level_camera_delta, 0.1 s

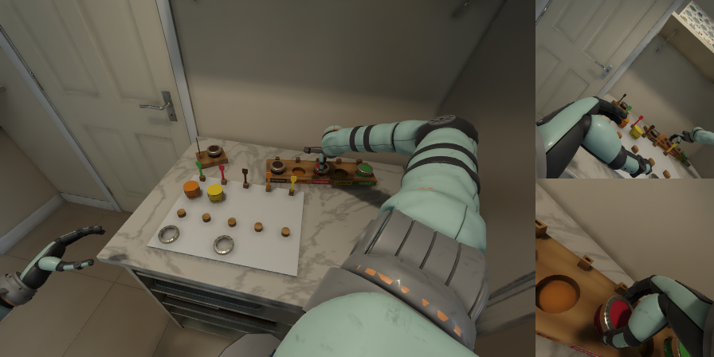R 229 530 654, -1 100 -1, 27 1 96, 51, tips 13 7 105, 18 71 105, 3 71 105. L -368 440 245, 95 3 31, 31 0 -95, 68, tips 13 1 104, 18 -80 106, 3 -80 105. Base. Head -48 41. Camera 588, 2 68 73, 100 -3 0

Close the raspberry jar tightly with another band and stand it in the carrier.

R501500500500500500498t501499500i500501500 L500500500t500500500i500500500m500500500 B500500500
